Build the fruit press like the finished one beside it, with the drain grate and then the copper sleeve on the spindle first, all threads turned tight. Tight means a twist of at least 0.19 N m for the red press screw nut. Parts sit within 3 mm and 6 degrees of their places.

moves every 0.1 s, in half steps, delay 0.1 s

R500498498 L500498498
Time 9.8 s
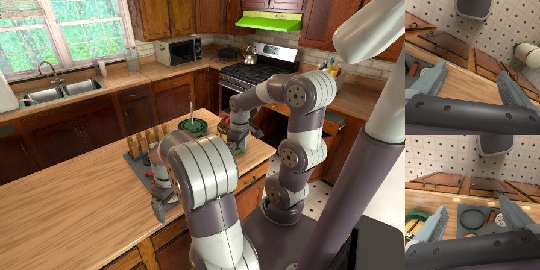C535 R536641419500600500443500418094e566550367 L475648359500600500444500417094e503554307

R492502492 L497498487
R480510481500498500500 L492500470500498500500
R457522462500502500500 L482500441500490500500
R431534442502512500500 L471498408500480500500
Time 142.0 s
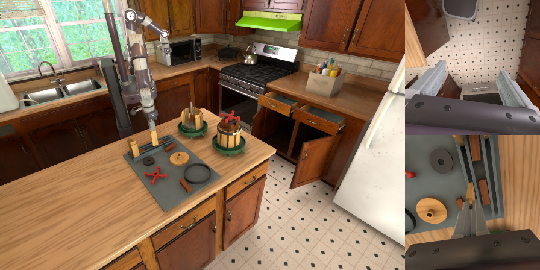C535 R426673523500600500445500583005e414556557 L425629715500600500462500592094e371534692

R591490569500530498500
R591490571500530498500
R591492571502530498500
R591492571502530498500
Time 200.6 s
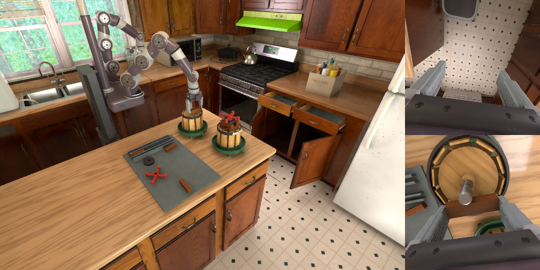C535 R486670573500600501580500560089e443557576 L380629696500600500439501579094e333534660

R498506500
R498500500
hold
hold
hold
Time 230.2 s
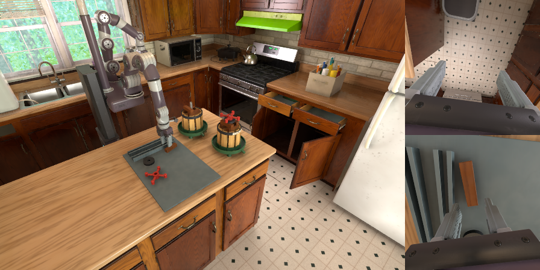C535 R442701518500600501579501439044e429576533 L379629696501600500439501579094e333533660

hold
R500500502
hold
hold
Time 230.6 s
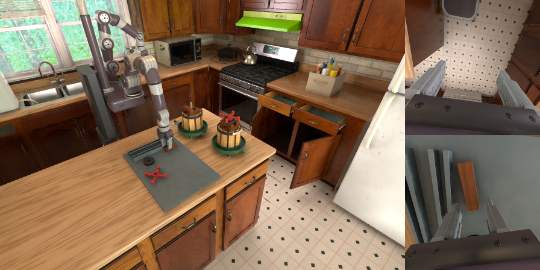C535 R442704518500600500579501438044e430579532 L380629696500600500439501579094e334533660

hold
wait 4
R500506502
R500514502500502500500
R497524503
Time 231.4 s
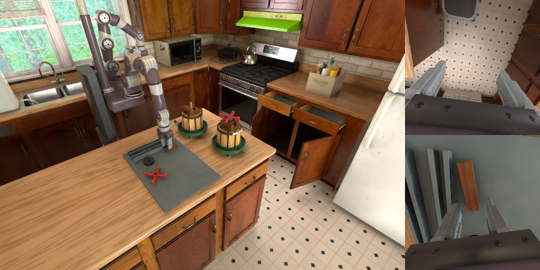C535 R442704518500600500579500438044e430580532 L380629696500600500439501579094e334533660

R497528503
R500520502
R500510500
hold
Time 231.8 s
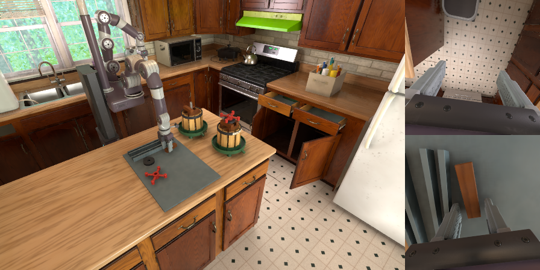C535 R442710519499600501578501438044e431584531 L380629696500600500439500579094e333533660

hold
hold
R500498502500500498460
R500498502500500498460
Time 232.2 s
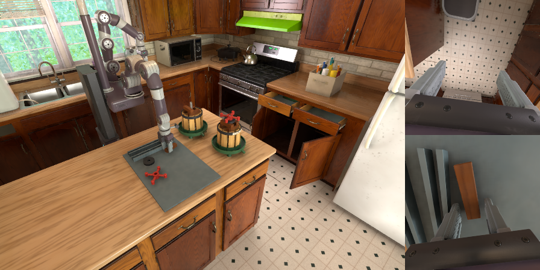C535 R442710518500600500578501438044e431585530 L380629696500600500439501579094e334533660

R498498502500500500467
hold
hold
hold
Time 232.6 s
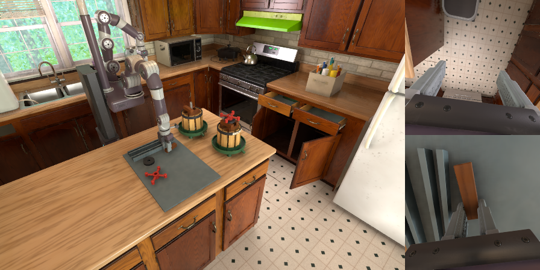C535 R442710518500600501578500438023e431585530 L380629696500600500439500579094e334533660

R500492502
R500482502
R498460502
R498430502
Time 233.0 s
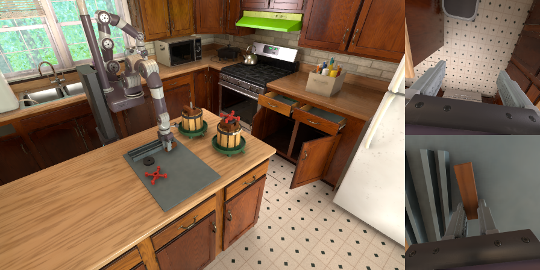C535 R442708519500600501578500438023e431584531 L380629696500600500439500579094e334533660

R501410504500494500500
R505406513500488500500
R513408525500482500500
R522408540502478502500
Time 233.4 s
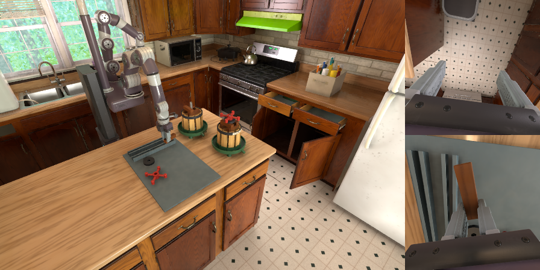C535 R443690520501600500582499442023e427569537 L379629696500600500439500579094e334533660

R531410554502474502500
R539414566502474500500
R541422575502474500500
R539430582502474500500
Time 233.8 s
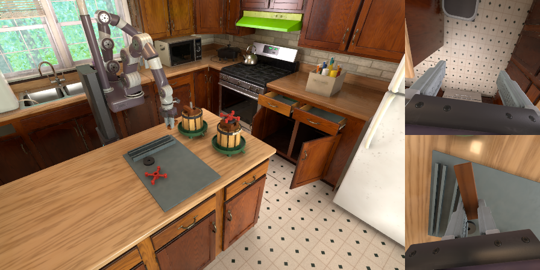C535 R450672531500600500591500458023e423555551 L380629696500600500439500579094e334533660

R538440588502474500500
R537452594502476500500
R533464600502474500500
R530476605502474498500
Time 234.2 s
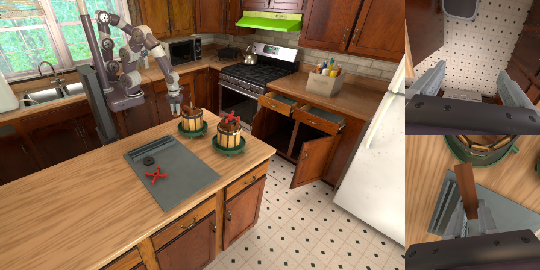C535 R458660550499600499597500475023e421547565 L380629696500600500439500579094e334533660

R529486611504474499500
R526494614504474501500
R524498614502474500500
R523500608502476498500
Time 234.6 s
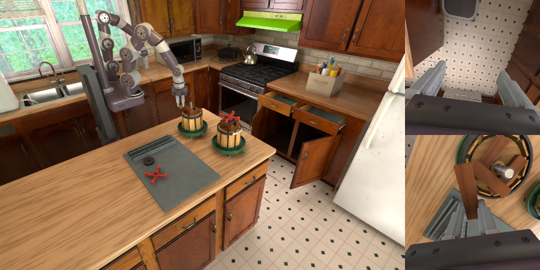C535 R464658572499600500600501493023e422546576 L380629696500600500439500579094e333533660

R531498593502476498500
R538498576502474498500
R553498557502474500500
R564500537502474500500
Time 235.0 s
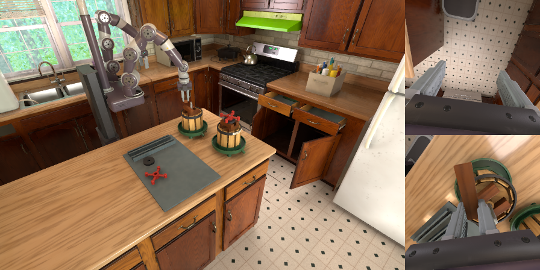C535 R472658590499600500599501512023e426548585 L380629696500600500439501579094e333533660

R573500514502474498500
R575500494502474498500
R568498470500476498500
R554498449500476498500
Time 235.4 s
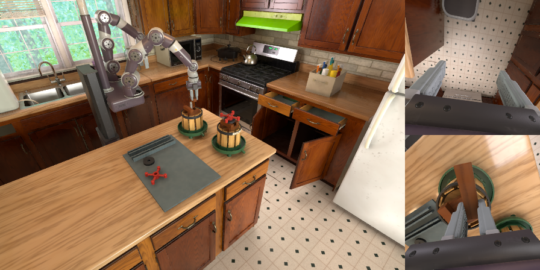C535 R487658592499600501595501530023e435553587 L380629696500600500439501579094e333533660

R536498438500474498500
R517498440500474500500
R497498456498474500500
R480502479498476498500
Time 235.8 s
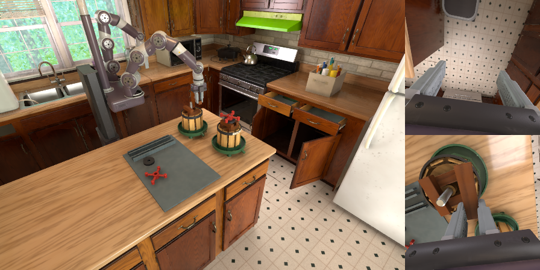C535 R494658580499600501588500547023e440557581 L380629696500600500439501579094e333533660

R473514494498480498500
R477530501500484500500
R487538501500490502500
R496534501
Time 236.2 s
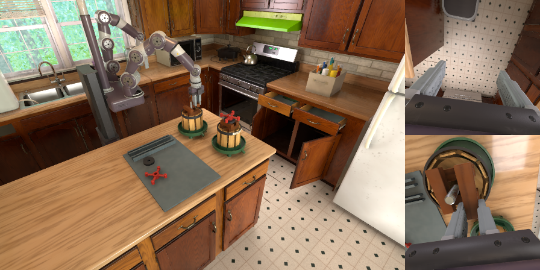C535 R490663579499600501581500559023e439557580 L380629696500600500439501579094e334533660

R498520500
R496508501
R496498501500500498500
hold
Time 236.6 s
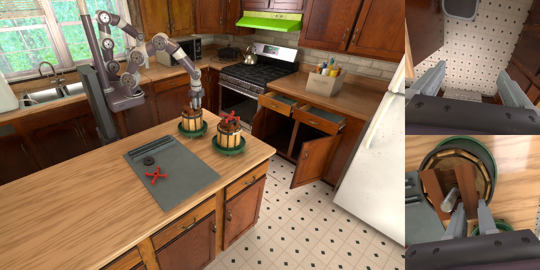C535 R490667579499600500581501559023e442560580 L380629696500600500439500579094e334533660

hold
R496500499
R495502497
R495504497
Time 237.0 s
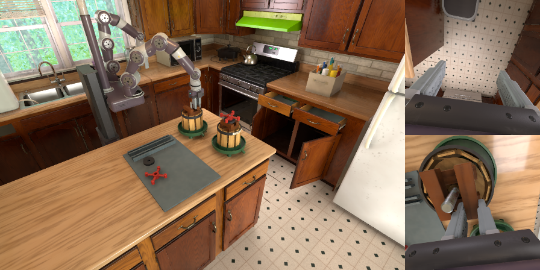C535 R490667579500600500580500559023e442560580 L380629696500600500439501579094e334533660

R494506499
R494506499
hold
R498500500
